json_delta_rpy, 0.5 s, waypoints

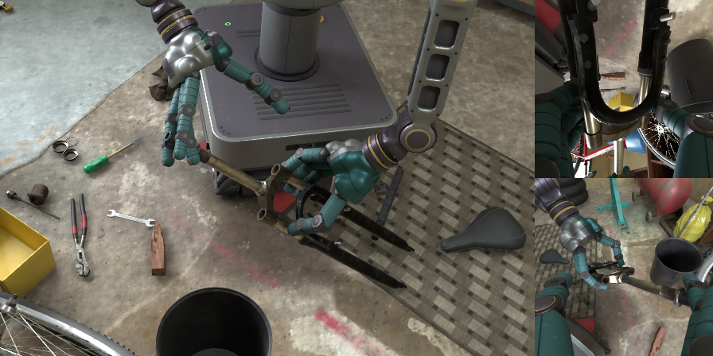R 487 -238 500, 70 43 -56, 51 -86 -2, 202, tips 0 -119 232, 37 164 207, 0 130 229, -37 166 204. L 574 -113 307, -10 -64 -76, 99 -16 0, 95, tips 0 63 231, 37 -59 234, 0 -61 234, -37 -67 234. Camera 1372 -421 1402, -62 18 -76, 20 98 7

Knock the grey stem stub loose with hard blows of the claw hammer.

{"right": {"position": {"x": -1.6, "y": -0.4, "z": 4.6}, "rotation": {"roll": -6.2, "pitch": 0.4, "yaw": -0.2}, "thumb": {"thumb_x": 0.0, "thumb_y": -0.3, "thumb_z": -0.1}, "index": {"index_x": 0.0, "index_y": 0.0, "index_z": 0.1}, "middle": {"middle_x": 0.0, "middle_y": 22.8, "middle_z": -14.9}, "ring": {"ring_x": 0.0, "ring_y": 4.3, "ring_z": -5.0}}, "left": {"position": {"x": -0.4, "y": 1.9, "z": 5.1}, "rotation": {"roll": -0.3, "pitch": 0.4, "yaw": -0.2}, "grip": 0.38, "thumb": {"thumb_x": 0.0, "thumb_y": -17.9, "thumb_z": -2.1}, "index": {"index_x": 0.0, "index_y": 14.1, "index_z": -1.0}, "middle": {"middle_x": 0.0, "middle_y": 14.9, "middle_z": -1.0}, "ring": {"ring_x": 0.0, "ring_y": 17.1, "ring_z": -1.0}}}
